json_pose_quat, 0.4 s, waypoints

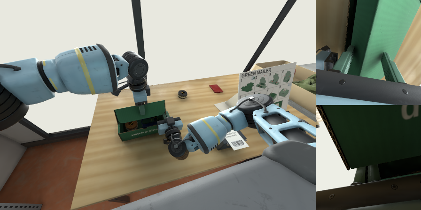R 529 -147 111, 100 -1 1, 1 100 2, 2. L 531 -36 167, 5 0 -100, 100 1 5, 56. Base. Head -15 46. Camera 185 -21 528, 67 -19 -72, -27 -96 0
{"right": {"position": [0.529, -0.147, 0.111], "rotation": [0.711, 0.013, 0.703, 0.003], "gripper": 0.002}, "left": {"position": [0.531, -0.036, 0.167], "rotation": [0.019, 0.704, 0.710, 0.017], "gripper": 0.056}, "base": [0.000, 0.000, 0.000], "head": [-0.269, 0.799]}

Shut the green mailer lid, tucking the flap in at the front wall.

{"right": {"position": [0.529, -0.148, 0.112], "rotation": [0.708, 0.015, 0.706, 0.004], "gripper": 0.000}, "left": {"position": [0.536, -0.035, 0.162], "rotation": [0.048, 0.702, 0.708, 0.053]}, "base": [0.001, 0.000, 0.000]}
